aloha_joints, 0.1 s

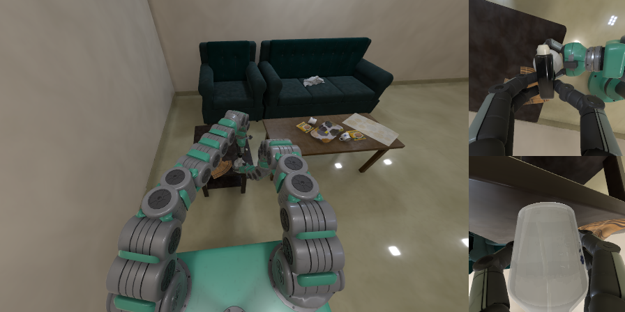R joints 2 31 0 21 -31 -18 -88, 786 -121 35, 74 37 -56, -44 90 1, 57, tips 0 -38 145, 12 39 147, -12 33 146. L joints -15 31 -8 0 -2 29 41, 770 -130 214, 1 1 -100, -98 -20 -1, 17, tips 0 17 145, 12 -19 147, -12 -16 146. Camera 27 -8 1038, 65 -7 -76, -11 -99 0
[-0.254, 0.548, -0.134, -0.001, -0.029, 0.499, 0.724, 0.14, 0.000, 0.017, 0.145, 0.012, -0.019, 0.147, -0.012, -0.016, 0.146, 0.042, 0.540, 0.009, 0.369, -0.536, -0.313, -1.532, 0.45, 0.000, -0.038, 0.145, 0.012, 0.039, 0.147, -0.012, 0.033, 0.146]

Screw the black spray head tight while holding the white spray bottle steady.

[-0.171, 0.572, -0.191, -0.038, -0.058, 0.530, 0.255, 0.02, 0.000, -0.006, 0.133, 0.012, 0.003, 0.138, -0.012, 0.001, 0.139, 0.036, 0.540, 0.011, 0.369, -0.529, -0.313, -1.547, 0.33, 0.000, -0.011, 0.139, 0.012, 0.011, 0.141, -0.012, 0.017, 0.143]
